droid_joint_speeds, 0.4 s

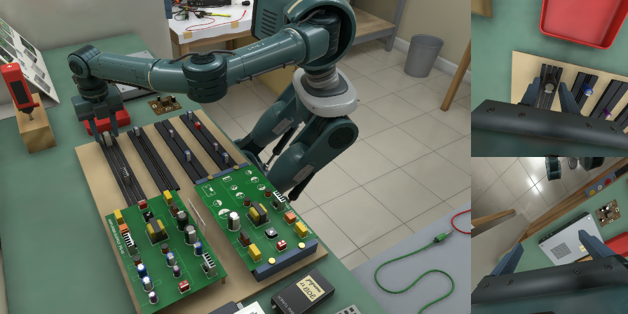R joints 117 55 -98 112 -71 97 -122, 401 -229 218, 0 0 -100, 0 100 0, 110. L joints 87 29 -91 63 -91 86 -35, 591 213 52, 1 0 -100, -93 -36 -1, 38. Torso joints 343. Base. Camera 371 1035 656, -12 -74 -66, -99 15 0

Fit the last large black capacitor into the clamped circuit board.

[0.00, 0.00, 0.00, 0.00, 0.00, 0.00, 0.00, 0.00, -0.01, 0.00, 0.00, -0.01, 0.00, -0.01, 0.00, 1.00, 0.000, 0.000, 0.000, 0.000]
